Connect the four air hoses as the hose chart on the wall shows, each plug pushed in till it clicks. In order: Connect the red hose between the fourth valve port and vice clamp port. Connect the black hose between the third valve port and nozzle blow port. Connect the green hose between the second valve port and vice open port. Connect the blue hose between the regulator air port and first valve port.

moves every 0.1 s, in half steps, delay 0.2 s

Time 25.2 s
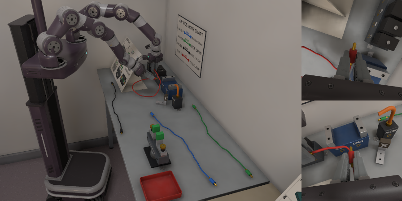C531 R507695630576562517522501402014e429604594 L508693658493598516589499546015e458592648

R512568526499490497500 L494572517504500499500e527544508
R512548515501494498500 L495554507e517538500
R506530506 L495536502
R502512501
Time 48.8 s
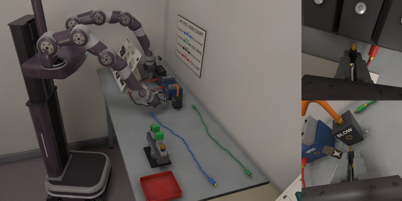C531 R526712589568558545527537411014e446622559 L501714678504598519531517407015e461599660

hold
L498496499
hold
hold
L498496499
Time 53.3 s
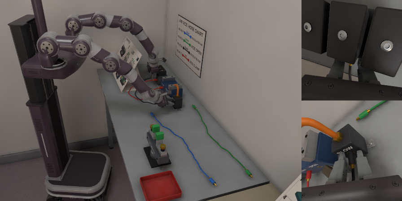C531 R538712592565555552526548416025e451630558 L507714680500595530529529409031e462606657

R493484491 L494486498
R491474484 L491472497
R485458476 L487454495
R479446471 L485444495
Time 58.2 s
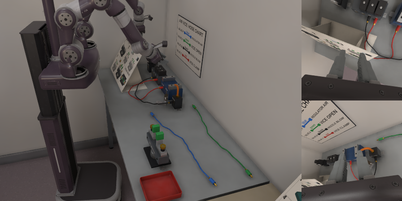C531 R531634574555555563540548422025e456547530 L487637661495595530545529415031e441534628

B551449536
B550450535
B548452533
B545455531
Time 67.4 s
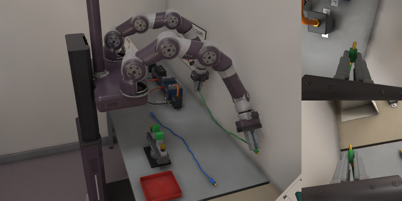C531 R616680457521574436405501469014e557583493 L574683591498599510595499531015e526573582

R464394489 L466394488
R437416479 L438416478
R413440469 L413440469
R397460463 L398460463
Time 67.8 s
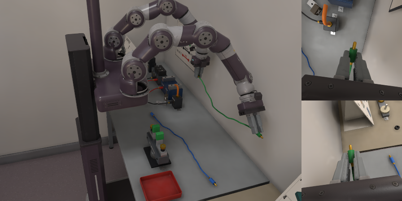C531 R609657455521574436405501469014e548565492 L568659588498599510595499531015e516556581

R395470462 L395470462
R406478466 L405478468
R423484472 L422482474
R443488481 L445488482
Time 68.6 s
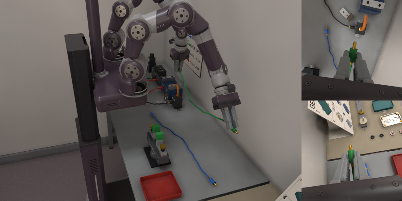C531 R581648445521574436405500470014e529550487 L540651578497599510595500531015e496540576

hold
hold
hold
B498507499
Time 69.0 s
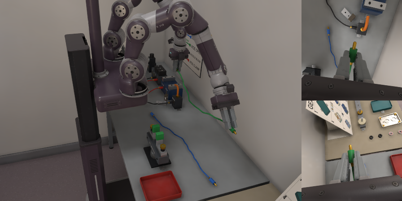C531 R581649445520574436405500470014e529550487 L539650578497599510595500531015e496540576

B495518498
B491532497
B488543496
B486553494
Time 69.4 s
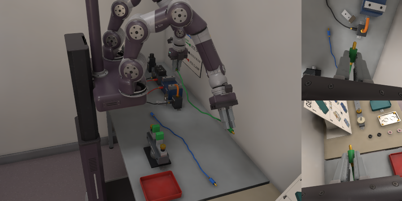C531 R577649449520574436404500471014e524549492 L536650582496599511595500530015e492540581

L494498506498500499500 B485559494
B484563494
B483562493
R499500496 B484559493
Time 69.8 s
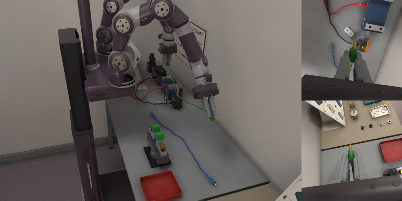C531 R559648472519574435404500472014e510550511 L520650605497599510596500528015e479540601

B486552495
B489543496
B491531497
B495518498
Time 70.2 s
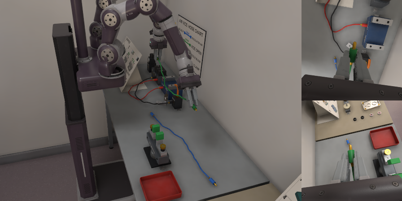C531 R545648488518574435404500474014e497550529 L509650622497600509596500527015e468540619

hold
hold
hold
hold
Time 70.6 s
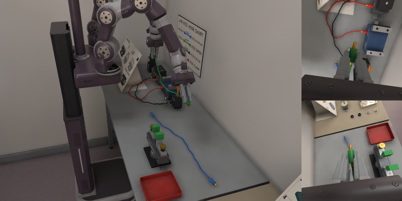C531 R544649489517574435403500474014e494550533 L508650623497599510596500527015e465540623

hold
hold
hold
hold
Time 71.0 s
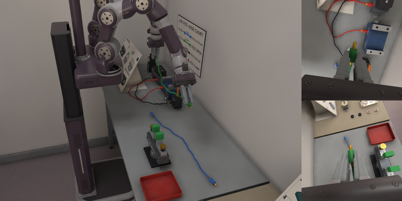C531 R544648489518574435403500474014e494550533 L508650623497599510596500527015e465540623

hold
hold
hold
hold
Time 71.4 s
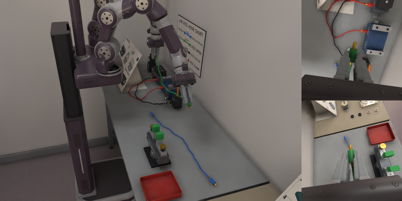C531 R544649489518574435403500474014e494550533 L508650623497599510596500527015e465540623

R487496523498492499500 L493498521502496501500
R480496548498484499500 L491496542504492499500
R470494576497474501500 L488496564506486500500
R462494593497468501500 L485496577506484500500
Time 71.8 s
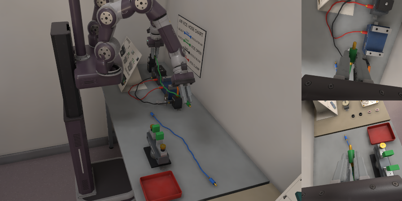C531 R543648493521573436405500469014e492549535 L508650627497599511596500529015e465540625

R458496606497460501500 L483496588508482501500
R458496610498456499500e458476540 L484494590511482500500e498500518
R457498612500454500500e471472540 L487496584511482500500e496500516
R459502615499450502500 L489498579508484501500e502502530
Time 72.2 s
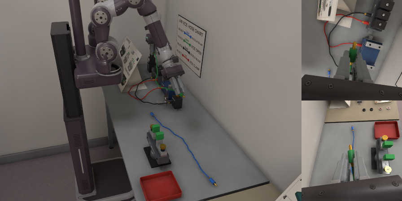C531 R535647514538571441417499445014e482545543 L505650644495599515591499541015e464539631

R460504615499448502500 L488500574508484501500
R460504617500446500500 L489500571508486501500
R457504619500444500500 L490502564508490501500
R457504619500442500500 L491504561508490503500
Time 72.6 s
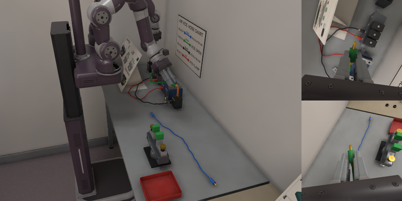C531 R527648540559570460446498416014e474542551 L503650661492598520586497552015e465540638

R459506619502444501500 L493506555508492503500
R461510620501448503500 L493508549506494500500
R465512621501450503500 L494512540506498500500
R467514622502452501500 L494516534
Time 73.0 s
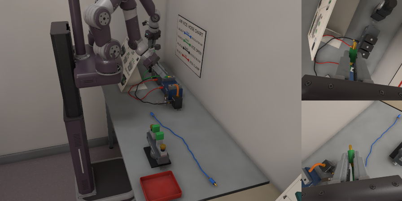C531 R519649565569570484481497402014e466543557 L502652672490597523583496556015e466542643

R469518621502458501500 L494518528504500501500
R470520619501462503500 L495520526504500501500
R471526617503464503500 L496524522504502501500
R472536613503468503500 L495534519
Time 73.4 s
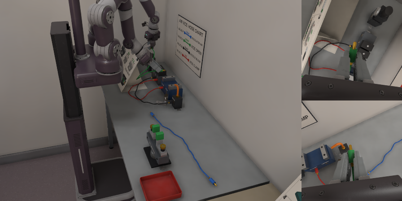C531 R515653586571570502506497400014e464547566 L501656678489596525583495555015e468545647

R478558596503474503500 L495552515502504501500
R484578579503480503500 L493570512502506501500
R492596559503486503500e522578591 L495584507500506500500e517530511
R498606542501490504500 L497592503500506500500e539568522
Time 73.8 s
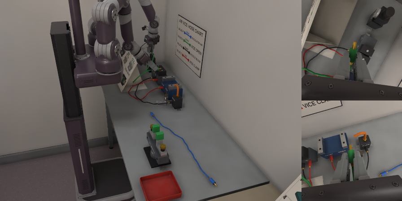C531 R511667608568571516524498403014e464557579 L500669682488596526585496553015e474552651

R500614530501492504500 L497598501500506500500e545570523
R501612526502494505500 L496600499500508500500
R504610523 L495598496
R508608520503496503500 L497598497498506499500
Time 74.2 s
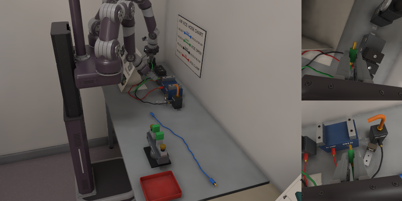C531 R512690616566573518528498404014e469577594 L500690682489596526587497549015e482567655

R513596517503496503500 L496590499
R515576512 L498578499
R514554507501498503500 L499556497501502498500
R511536504 L499538496
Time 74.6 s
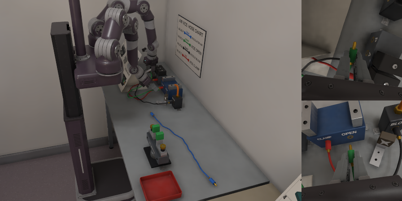C531 R515709619564574520530500404014e473596598 L499708683489596525588498547015e487584658

R506518502 L499518496
hold
hold
hold
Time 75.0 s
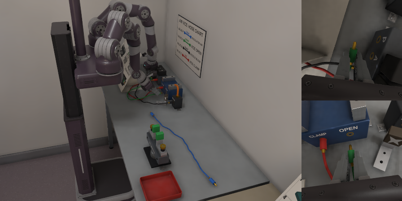C531 R517712620564574520530500405014e475601599 L499712682490596525589497546015e487589659

hold
hold
R500498494 L499498496
hold
L498498495
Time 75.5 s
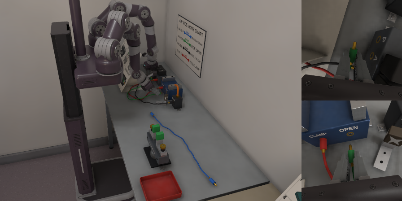C531 R517712620564574520530500405014e475601598 L499712682490596525589497546015e487589659

hold
hold
L499496502499518502500
L500496506498538506500
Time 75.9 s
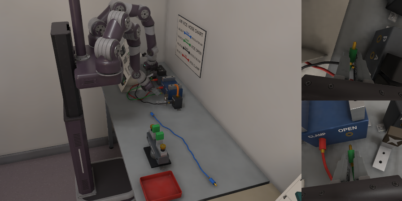C531 R517712619564574520530500405014e475601598 L499712682490596525589497545015e487589658

L500494511497558509500
L500492513498572512500
L498490512497582514500
L498490512496586516500
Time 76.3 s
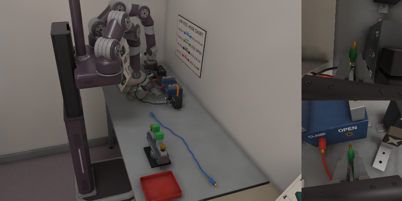C531 R517712619564574520530500405014e475601598 L500711685495596526600505502015e486588660

L497492508496586516500
L498492506496586516500
L495494502495588515500
L494496500495586513500
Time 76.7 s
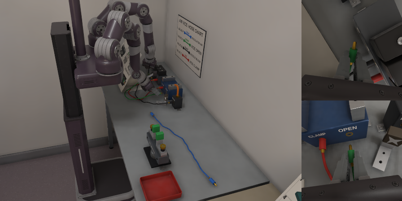C531 R517712619564574520530500405014e475601598 L499709687500597525580515442015e485586663

L492506499496574511500
L492514497497562509500
L492520497497546508500
L495522496498530506500
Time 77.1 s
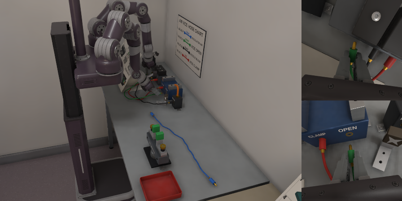C531 R517712619564574520530500405014e475601598 L498711687504598520540517410015e483587666

L497514497501516503500
hold
hold
L499496497500500500500
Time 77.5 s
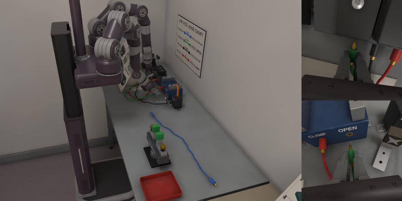C531 R517712619564574520530500405014e475601598 L498714686504598520530518406015e483590667

hold
hold
hold
R511496500 L500498500
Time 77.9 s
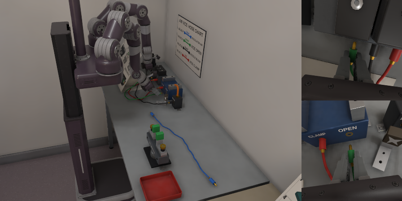C531 R517712619564574520530500405014e475601598 L498714686504598520530517406015e483589667

R523492502 L504498501
R526492503
R523494502 L504498499
R515496501 L504498499
R508496501 L504496499
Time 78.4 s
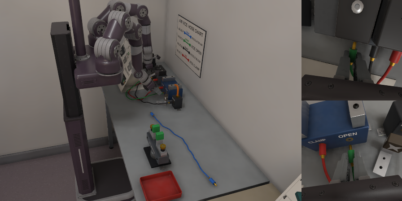C531 R522711620564574520530500405014e479601597 L499714687504598520530517406015e484590667

R508498503 L506496502
R510498502 L509498503
R510498502 L510498502
R508498501 L510498502
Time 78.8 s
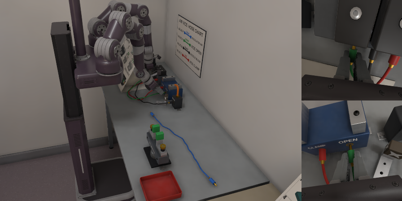C531 R524711621564574520530500405014e480601597 L500714687504598519530517406015e485590668

R508498501 L509498503500500500500
hold
hold
hold
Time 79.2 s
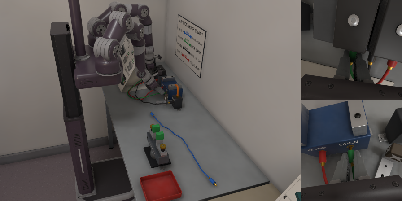C531 R524711621563575520531500405014e481601597 L501714687504598519530517406015e486590668

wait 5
R506498500 L506498502
R508498501 L508496501
R514498503 L514496503
R519496505 L519498505
R522496504506500500500 L527498508494502498500e504502508
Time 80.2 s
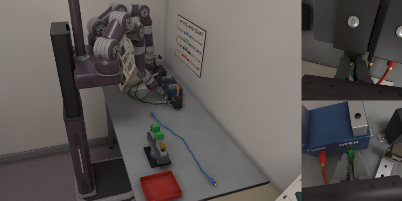C531 R525711621563575520531500405014e481601597 L501714687503598519530517406015e487590668

R526496505513502500500 L529498508489502496500e497500514
R527496508516502502500 L533498508486500493500
R529496508516502502500 L533498508488500491500
R529496508513502498500 L531498509492502493500
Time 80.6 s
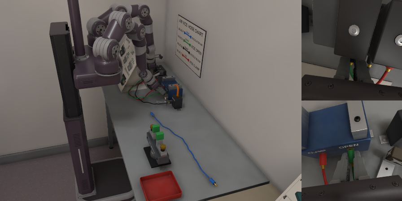C531 R526711622561575524531505405015e484601594 L503714688504599513530511405015e488590671

hold
L523498506
hold
hold
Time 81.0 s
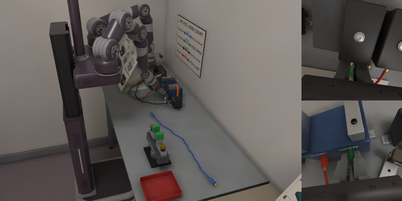C531 R527711622559575529531512406015e485601593 L504714688506599508530506405015e488589673

hold
R512496502 L515498505501500496500
R504498499 L504498501
R501498498 L500498500
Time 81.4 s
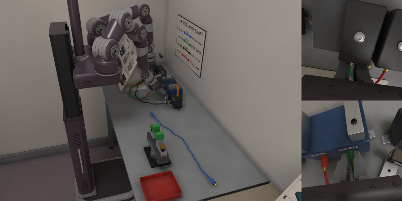C531 R527711622559575529531512406015e485601593 L504714688506600508530506405015e488589674

R499498497501502498516 L499498497501500496516
hold
hold
hold
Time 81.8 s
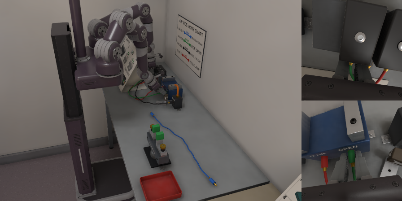C531 R527711622561574529530512405031e484601593 L504714688507599507530505405031e486589674

R495494496 L494496498
R488480493 L491480495503500499500
R478464490 L488458493
R470442489 L484434492503500497500
